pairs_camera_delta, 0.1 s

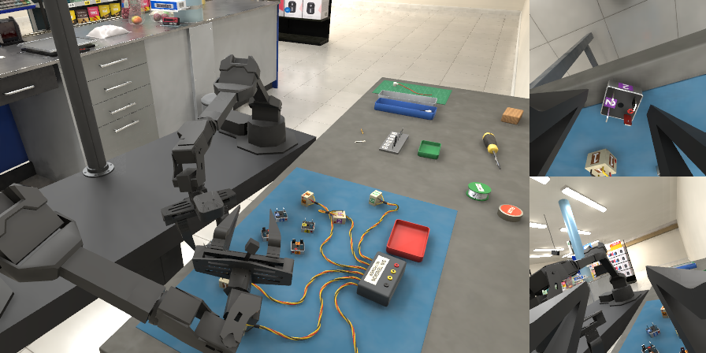R -18 64 650, 16 -76 63, 99 12 -9, 50. L -120 144 834, 15 93 33, 90 -27 34, 52. Camera 575, 0 -86 -52

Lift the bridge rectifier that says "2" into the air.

R: rotation rx=+0.0 ry=+0.0 rz=-0.1 | L: position x=+0 y=+0 z=+0 rotation rx=+0.1 ry=+0.0 rz=+0.1 grip=-34
